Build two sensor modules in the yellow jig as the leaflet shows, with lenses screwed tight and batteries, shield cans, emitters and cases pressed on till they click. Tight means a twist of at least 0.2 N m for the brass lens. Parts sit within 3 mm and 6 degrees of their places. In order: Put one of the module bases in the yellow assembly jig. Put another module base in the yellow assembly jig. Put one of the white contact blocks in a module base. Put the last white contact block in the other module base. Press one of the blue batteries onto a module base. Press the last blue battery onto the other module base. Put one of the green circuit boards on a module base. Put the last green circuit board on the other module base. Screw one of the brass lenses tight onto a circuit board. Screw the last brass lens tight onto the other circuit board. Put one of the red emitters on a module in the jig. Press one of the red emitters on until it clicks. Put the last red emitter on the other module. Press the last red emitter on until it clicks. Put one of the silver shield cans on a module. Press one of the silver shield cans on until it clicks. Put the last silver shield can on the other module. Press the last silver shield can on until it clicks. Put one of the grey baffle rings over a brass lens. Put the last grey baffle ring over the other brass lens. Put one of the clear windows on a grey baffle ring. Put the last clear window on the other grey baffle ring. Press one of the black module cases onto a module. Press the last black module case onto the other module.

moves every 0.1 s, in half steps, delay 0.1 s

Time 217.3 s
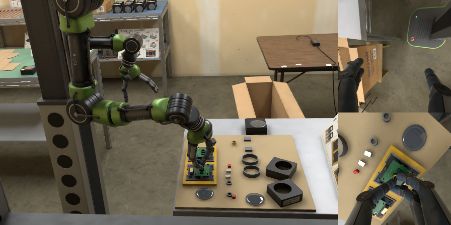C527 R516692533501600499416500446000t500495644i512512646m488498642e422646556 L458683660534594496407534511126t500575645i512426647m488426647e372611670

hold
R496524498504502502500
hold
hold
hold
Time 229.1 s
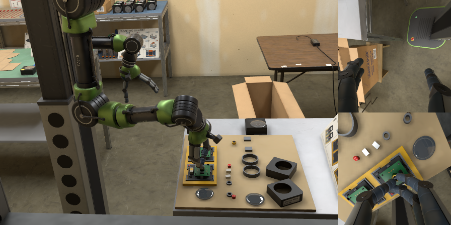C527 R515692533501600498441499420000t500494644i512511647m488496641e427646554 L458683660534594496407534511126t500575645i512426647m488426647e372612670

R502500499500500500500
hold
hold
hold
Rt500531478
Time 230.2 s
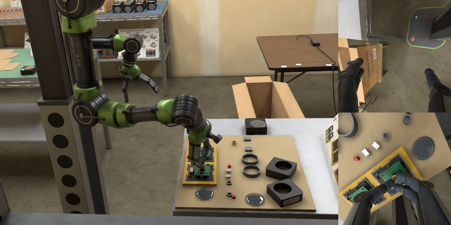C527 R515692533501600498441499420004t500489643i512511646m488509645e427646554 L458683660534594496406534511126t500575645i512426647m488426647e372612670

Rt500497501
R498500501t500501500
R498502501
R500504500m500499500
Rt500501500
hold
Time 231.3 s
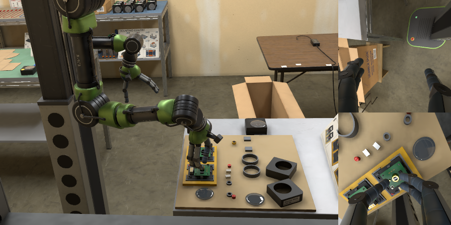C527 R516691533501600498441499419020t500481645i512518647m488518647e427646554 L458683660533594496406534511126t500575645i512426647m488426647e372612670

R554484575501484502500
R569490596501480502500
R579494611501476502500
R583496619503474500500
R583498621503474500500
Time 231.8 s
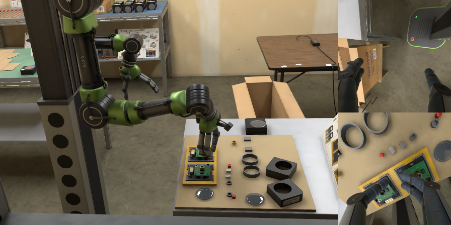C527 R528688549500600499451499413026t500478645i512521647m488521647e437646551 L458683660533594496406534511126t500575645i512426647m488426647e372612670

R583502621503474500500
R583508621503476500500
R576518614503476500500
R568528602502480499500
R553532578502484499500
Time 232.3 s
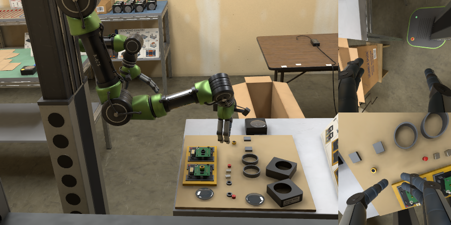C527 R543689570500600500465500406026t500478645i512521647m488521647e451645552 L459683660533594496406534511126t500575645i512426647m488426647e372612670

R534528552502490499500
R519520528
R509512513502496499500
hold
hold
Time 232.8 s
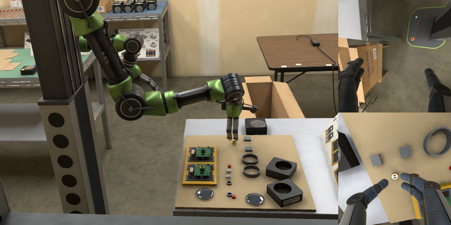C527 R550695581500600500472500404026t500478645i512521647m488521647e459642555 L459683660533594496406534511126t500575645i512426647m488426647e372612670

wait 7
R497500500
hold
hold
R497506500
R496514498
R496522498500502500500
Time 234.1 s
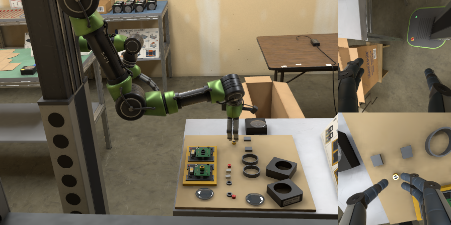C527 R550695582500600500473500404026t500478645i512521647m488521647e460642555 L459683660533594496406534511126t500575645i512426647m488426647e372612670

R496526498
R499526498
R499524498t500504500i500496500m500496500
R500518500t500505500i500495500m500495500
Rt500505500i500495500m500495500
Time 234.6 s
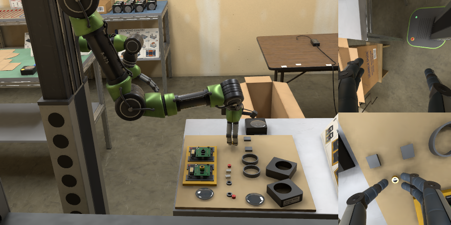C527 R550700581500600500472500404025t500478645i512521647m488521647e459642555 L459683660533594496406534511126t500575645i512426647m488426647e372612670

R498506501t500505500i500495500m500495500
Rt500505500i500495500m500495500
Rt500505500i500495500m500495500
Rt500505500i500495500m500495500
Rt500503500i500494500m500495500
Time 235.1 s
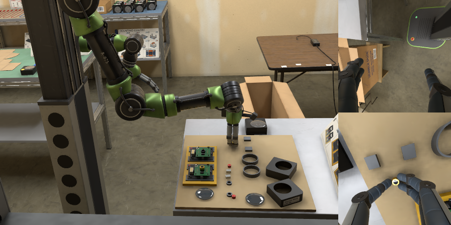C527 R550701581500600500472500404009t500487646i512513647m488513647e459642555 L459683660533594496406534511126t500575645i512426647m488426647e372612670

Rt500499500i500499500m500497500
Rt500504498i500496498m500498499
Rt500508497i500494497m500496498
Rt500510496i500493497m500495497
hold
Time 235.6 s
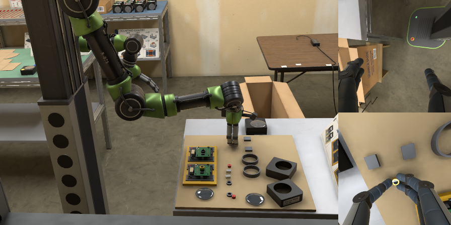C527 R550701581500600500472500404006t500488645i512512647m488510647e459642555 L459683660533594496406534511126t500575645i512426647m488426647e372612670

R499498498i500492497m500494498
R499494498
R497486497
R488472492500494500500
R476458484500488500500
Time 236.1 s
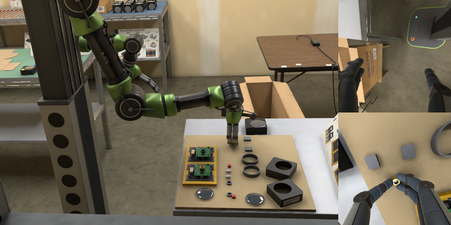C527 R550700581500600500472500404005t500489645i512512647m488510646e459643555 L459683660533594496406534511126t500575645i512426647m488426647e372612670

R454452471500478500500
R435452458500470500500
R419462445500462500500
R408474439500458500500
R403486436498454501500
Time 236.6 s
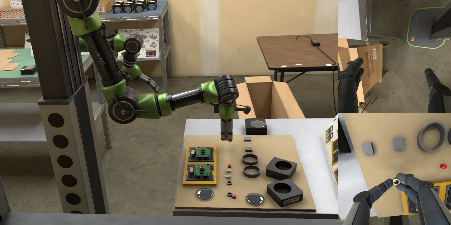C527 R540692574501600500489500401005t500489645i512512647m488510646e450645553 L459683660533594496406534511126t500575645i512426647m488426647e372612670

R403494436498454501500
R410498440498456501500
R422500448500462503500
R443502461500472503500
R462502474500482503500
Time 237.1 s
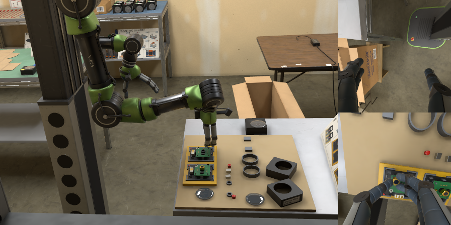C527 R523691564501600500516500401005t500489645i512512647m488510646e440646552 L458683660533594496406534511126t500575645i512426647m488426647e372612670

R480502486
hold
hold
hold
hold
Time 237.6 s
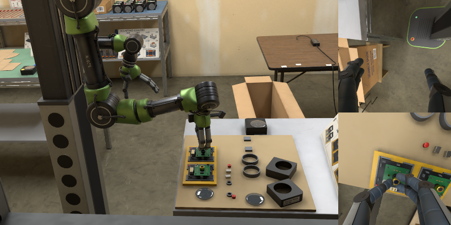C527 R518691560500600500523500403005t500489645i512512647m488510646e438646551 L458683660533594496406534511126t500575645i512426647m488426647e372612670

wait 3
R500502500
R501504502
R501506502
R501508502
hold
R498506501
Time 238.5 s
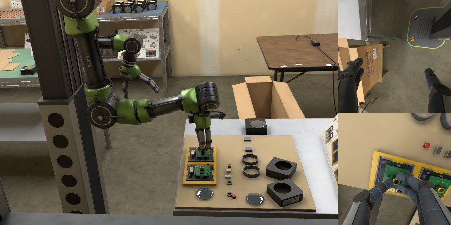C527 R519692560500600500523500403005t500489645i512512647m488510646e438646551 L458683660533594496406534511126t500575645i512426647m488426647e372612670

R498506501
R498506501
R500504500
hold
hold
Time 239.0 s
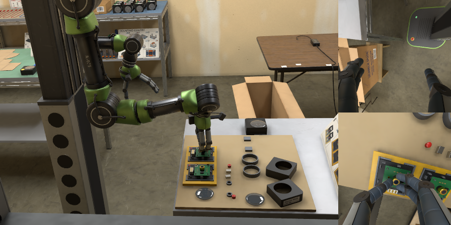C527 R519693561500600500523500403005t500489645i512512647m488510646e438646551 L458683660533594496406534511126t500575645i512426647m488426647e372612670

hold
hold
hold
R500502500
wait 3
R502500499500542500500
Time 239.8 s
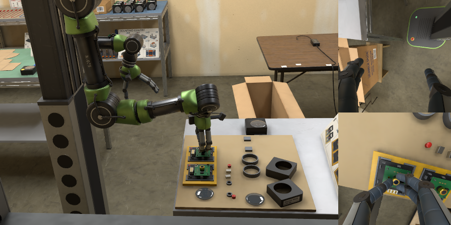C527 R519694561500600500523500403005t500489645i512512647m488510646e438646552 L458683660533594496406534511126t500575645i512426647m488426647e372612670

R502502499500586500500
R502502499500624500500
R502502499502638499500
R502500499502644499500
R502500499502646499500
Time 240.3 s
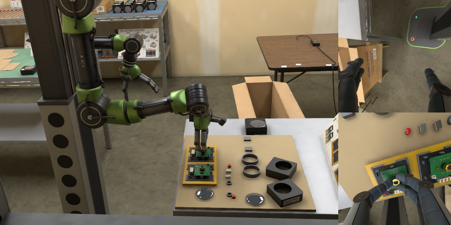C527 R519694560499600499462499407005t500488645i512511646m488510646e429646552 L458683660533594496406534511126t500575645i512426647m488426647e372612670

R502502499502646499500
R502500499502632496500t500506498i500495498m500496498
R501500502502558496500t500502499i500498499m500499499
R501500502500474497500t500499500i500501500m500501500
R500500503500406497500t500498500i500502500m500502500
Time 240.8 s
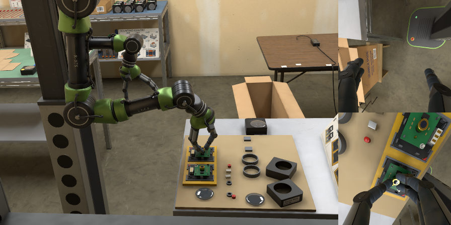C527 R519694560499600501408500460006t500488645i512512646m488510646e418645552 L458683660533594496406534511126t500575645i512426647m488426647e372612670

R500500503500372497500t500497500i500503500m500504500
R501500502500360497500
R501498502502354499500t500501500i500499500m500500501
R501498502502354499500t500504498i500497499m500496499
R501496502503360500500t500508497i500494498m500493498
